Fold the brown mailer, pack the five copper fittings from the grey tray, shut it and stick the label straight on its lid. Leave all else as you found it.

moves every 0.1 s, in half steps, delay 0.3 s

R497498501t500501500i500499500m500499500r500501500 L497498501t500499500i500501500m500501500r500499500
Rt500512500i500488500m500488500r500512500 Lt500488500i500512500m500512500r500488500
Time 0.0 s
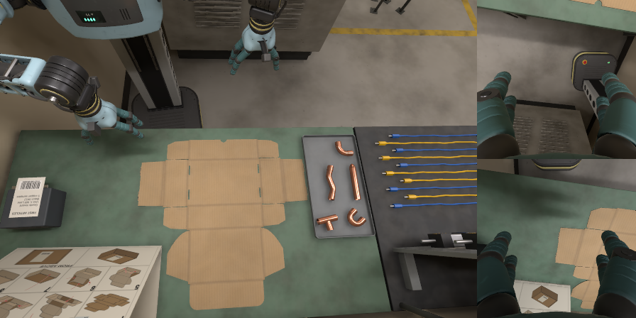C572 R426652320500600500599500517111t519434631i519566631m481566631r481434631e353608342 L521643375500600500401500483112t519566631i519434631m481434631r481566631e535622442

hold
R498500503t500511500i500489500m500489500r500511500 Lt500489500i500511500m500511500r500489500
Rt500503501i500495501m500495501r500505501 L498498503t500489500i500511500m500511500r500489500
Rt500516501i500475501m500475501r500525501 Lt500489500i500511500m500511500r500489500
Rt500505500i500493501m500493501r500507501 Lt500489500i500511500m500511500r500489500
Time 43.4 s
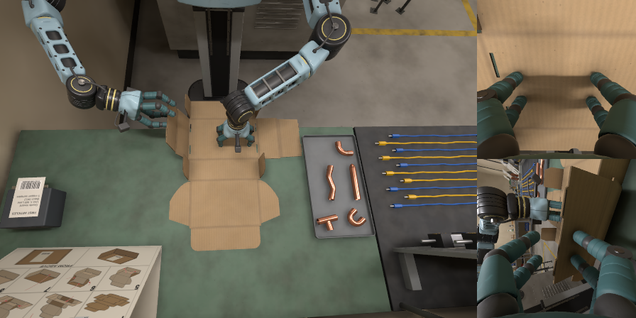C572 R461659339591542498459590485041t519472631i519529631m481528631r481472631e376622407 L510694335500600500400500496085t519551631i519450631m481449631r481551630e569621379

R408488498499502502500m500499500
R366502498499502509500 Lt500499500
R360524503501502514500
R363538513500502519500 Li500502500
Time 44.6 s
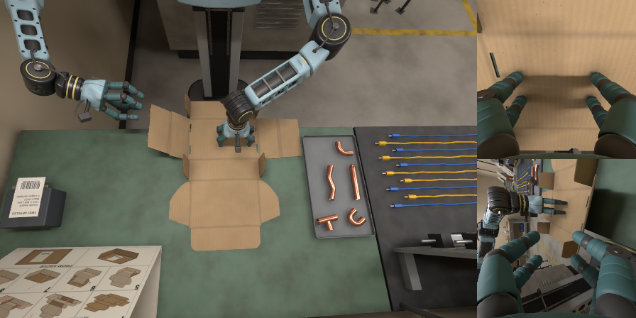C572 R436653342588548496452587486040t519472631i519528631m481528631r481472631e370614417 L510694335500600500400500496085t519551631i519450631m481449631r481551631e569621379

R505502515516526500500t500490500i500510500m500510500r500490500
R508504529532552498500
R511506540542568497500 Lr500499501
R511506540544572497500
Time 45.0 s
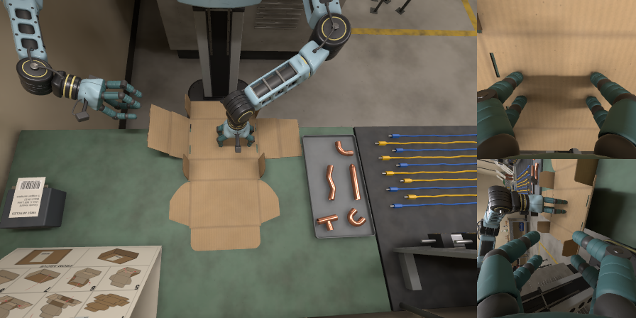C572 R436653342588548497452586486040t519472631i519528631m481528631r481472631e370614417 L510694335500600500400500496085t519551631i519450631m481449631r481551631e569621379

R512504538544574497500
R512504538543574498500
R514504539543574498500 Li500501500
R514502539544572497500e504450547
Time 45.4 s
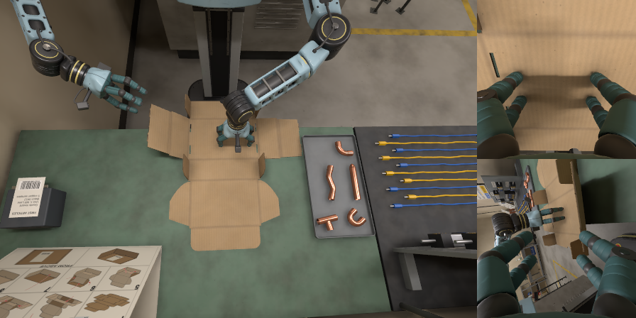C572 R437654347583550476454586523059t519462631i519537631m481537631r481463631e367607429 L510694335500600500400500496085t519551631i519450631m481449631r481551631e569621379

R515502537548566494500
R516502535554560493500
R515502533565554493500
R515504533575552496500
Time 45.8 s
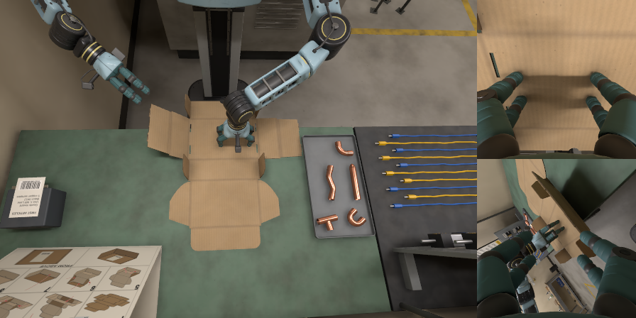C572 R438655353567559456476575562059t519462631i519538631m481538631r481462631e367597441 L510694335500600500400500496085t519551631i519450631m481449631r481551631e569621379

R519506535582556508500
R530510539583558522500 Lt500499501
R551516543569554540500e516662362
R574522548553542556500e563688311 Lr500498501
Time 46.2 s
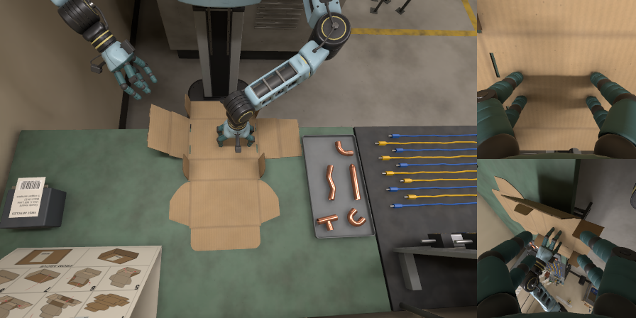C572 R441656360555573459505545589060t519462631i519538631m481538631r481462631e367592440 L510694335500600500400500496085t519551631i519450631m481449631r481551631e569621379

R599528549528516566500e617664285 Lm500502500
R622532549502482567500e656608290
R633546546478460555500e662546327 Lr500499500
R631564538462452540500e648500365 Li500501501
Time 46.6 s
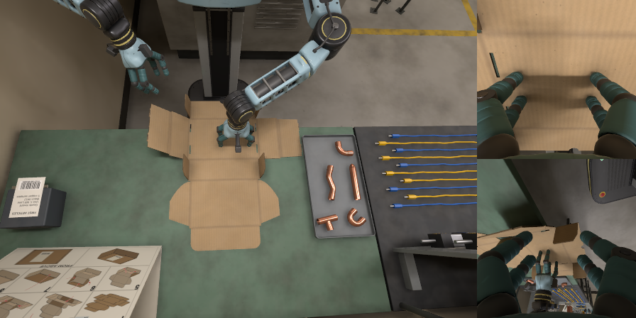C572 R448659368529594484532507595060t519462631i519538631m481538631r481462631e370616420 L510694335500600500400500496084t519550631i519450631m481449631r481551631e569622379

R614586520451458515500e609482414
R595606502449464492500e562504460 Lt500499500i500500501
R568622488453472481500e530534497 Lm500502501
R544634482459480487500e522556514
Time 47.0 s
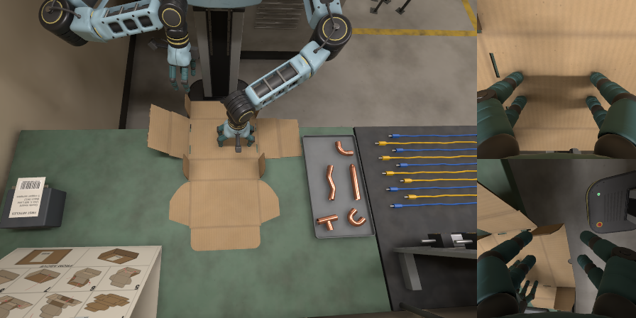C572 R470668376497597478512523597060t519462631i519538631m481538631r481462631e396629387 L510694335499600500400499496084t519551632i519450631m481449631r481551631e569621379

R525610471465490493500e530524497 Lt500499500
R514564454467494496500e543466468
R505514454475496499500e538432457
R500478469486498501500e520440470
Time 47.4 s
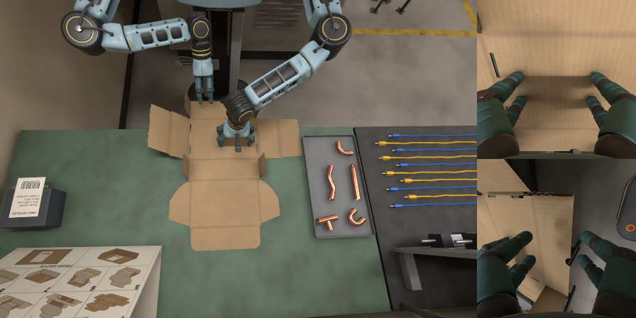C572 R484688373508586450498550586060t519462631i519538631m481538631r481462631e406633382 L510694335500600499400500496084t519551631i519450631m481449631r481551631e569621379

R498456487e502456485 Li500499500
R500442493 Lt500499500
R500434477504500500500 Lr500498501
R503426453509500501500
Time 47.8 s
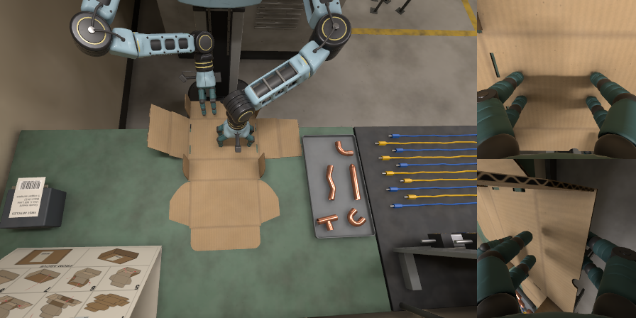C572 R486694366510576436496564576060t519462631i519538631m481538631r481462631e413626377 L510694335500600500400500496084t519551631i519450631m481449631r481551631e569621379

R504444432521502504500i500497500
R504476420541502506500i500496500m500495500
R505510426558504509500i500494500m500494500
R506536445568506511500i500493500m500492500 Li500499500
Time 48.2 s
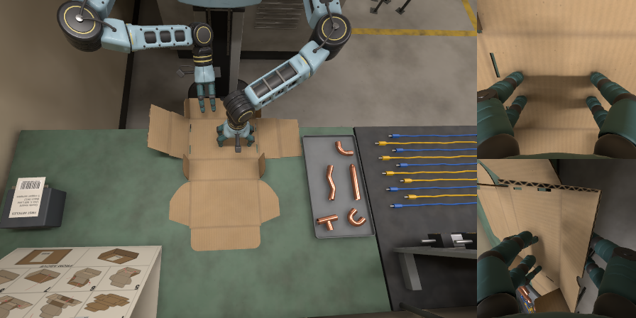C572 R485683363510578438496563578063t519462631i519541631m481541631r481462631e410618376 L510694335500600500400500496084t519551631i519450631m481449631r481551631e569621379

R506554464571504510500i500492500 Lr500497501
R505568477570502508500i500491500m500491500
R504564486555500503500i500491500m500490500
R502552492531500500500i500491500m500491500 Li500498500
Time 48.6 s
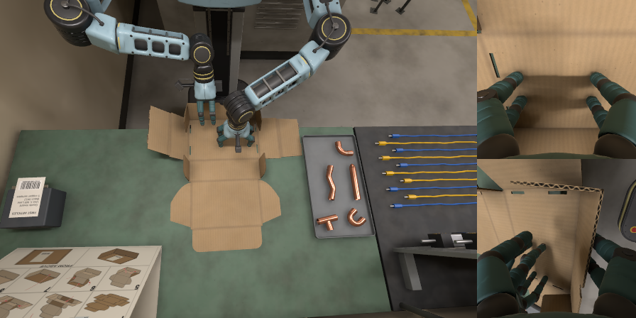C572 R486683352504593465495535593064t519462631i519542631m481542631r481462631e410614375 L510694334500600500400500496084t519550631i519450631m481450631r481551631e569621379

R500540496 Lr500496500
Ri500496500
Ri500499500m500498500
Rm500499500
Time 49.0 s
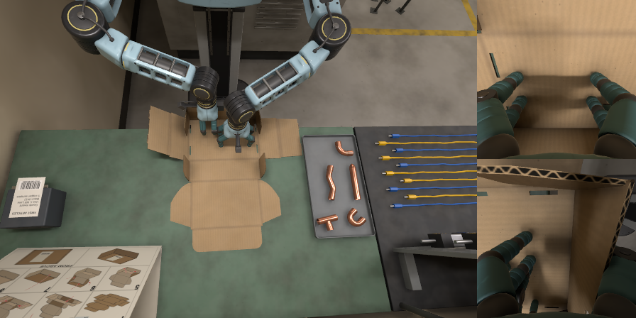C572 R486693350500600499495501600058t519462631i519536631m481536631r481462631e416619374 L510694334500600500400500496084t519550631i519450631m481450631r481551631e569621379

Ri500501500m500501501r500500501
Ri500502500 Lt500501500
Ri500503500m500502501 L504484500502498501500
Ri500503500m500502500 L509436496500496504500
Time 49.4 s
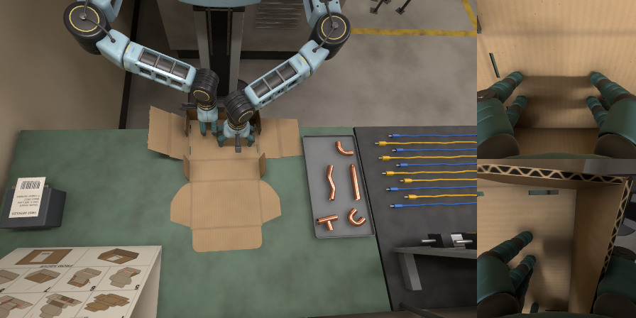C572 R486694349500600498496502600055t519462631i519533631m481534631r481462631e417619374 L510694334500600499400500496085t519550631i519449631m481450631r481551631e569621379

Ri500503500 L514388488500490512500i500500499m500501500
Rm500502499 L521368485501482517500i500501500m500499500r500501500
Ri500502500 L529388483505464522500r500502500
Rt500498500r500498500 L538424481510444525500m500498500r500503500
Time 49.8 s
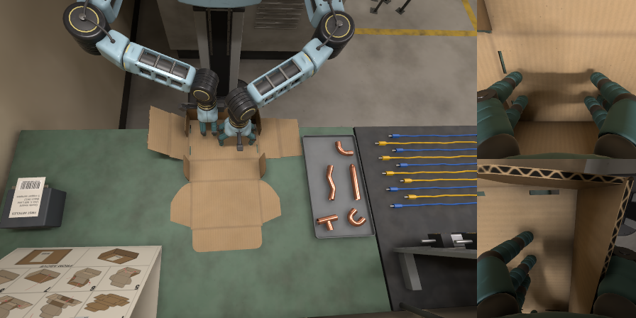C572 R486694349501600497496503600057t519463631i519536631m481537632r481463631e416619374 L511687334498600499400498494086t519551631i519448631m481451632r481548631e570620379

L544460482514428527500r500502500
Rt499497501 L547482484517420527500
Rr500498501 L546492486517418527500e554506531
L546496486517418527500e553506532
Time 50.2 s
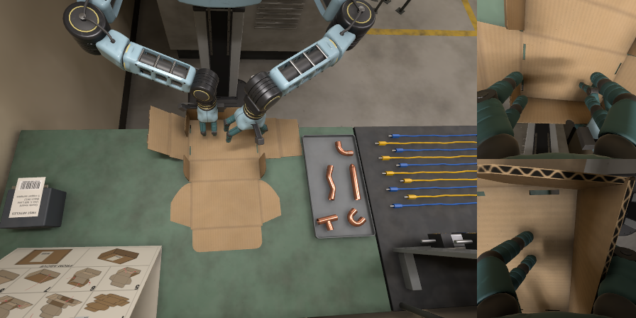C572 R486694349501600497496503600059t519463631i519539631m481538631r481463631e416619374 L516669331484599500406485469086t519551631i519449631m481450632r481550631e580613381

L546498486515418525500
L546498486515418525500
Ri500499501 L546498486515418525500
Rt499497501 L543498487517420527500
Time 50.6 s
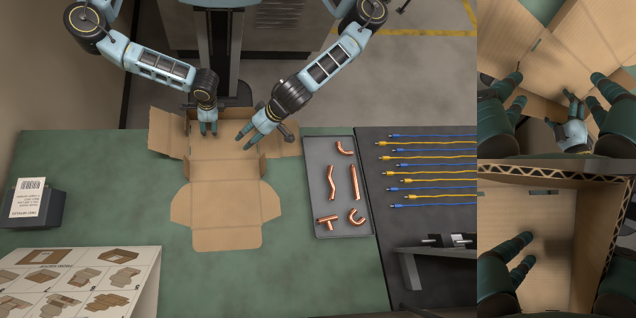C572 R486694349500600497496503600060t519463631i519539631m481538631r481462631e416619374 L523667328468595498437477426085t519551631i519449631m481450632r481550631e589614387

Rm500499501 L543498487517420527500
Ri500499500 L543496487517420527500
Rt499496500r500498500 L543500487517420527500
L543502484516420528500
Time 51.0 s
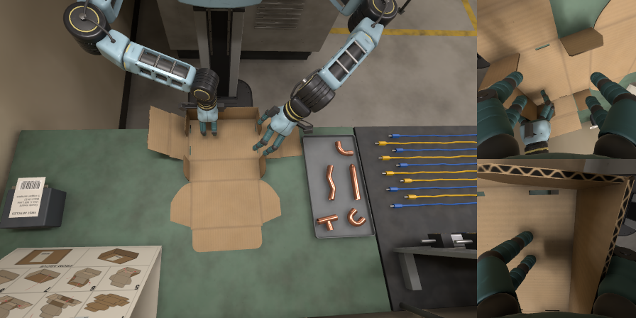C572 R486694349500600497496503600060t519463631i519539632m481538631r481462631e416619374 L531666326457589487486479403085t519551631i519449631m481450632r481550631e598616394

Rm500499500 L534524471516444535500
L517556452510480546500
L502582438500514549500
L489590437491538546500
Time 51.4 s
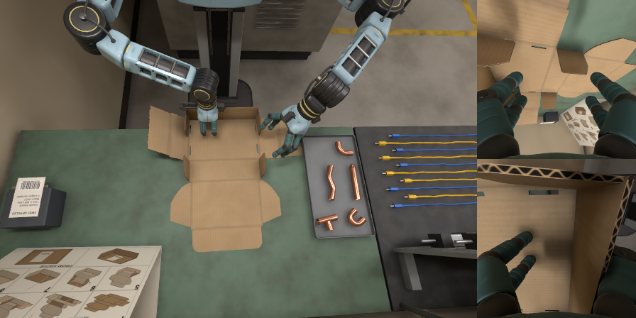C572 R486694349500600497496503600060t518462631i519538631m481538632r481462631e416620374 L539666323452583473537491408085t519551631i519449631m481450632r481550631e605617401

L470582446486546538500
Rt500497501i500499499 L430562462485538528500
Rm500500499r500499501 L400540479490524517500
L416524503493512507500
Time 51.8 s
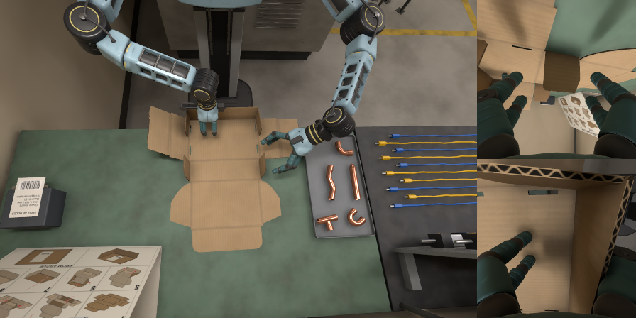C572 R486694349500600497496503600060t518462631i519538631m481538631r481462631e416620374 L539679313428566480529503404085t519551631i519449631m481450632r481550631e599627398

L455514520498506503500
Rt500497501 L487492529499500513500
L497470531502496524500t500499500
L500456535503494534500t500496501
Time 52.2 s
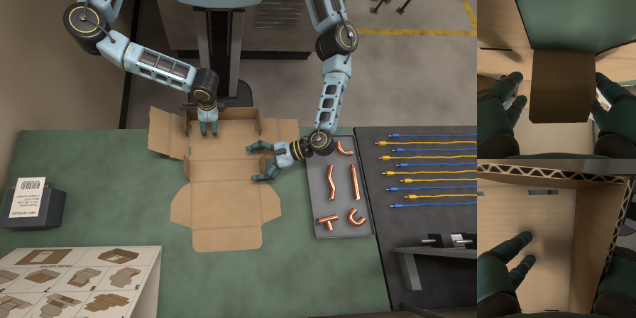C572 R486694349500600497496503600059t519462631i519537631m481538631r481462631e416619374 L525686310419557488515500401085t519551631i519449631m481450632r481550631e582635389

L499452539505494538500t500494501
Ri500501500 L500456542506496541500t500493502
Ri500501501m500499501 L500460547506498541500t500492502
Rr500497500 L499468556504502535500t500491502
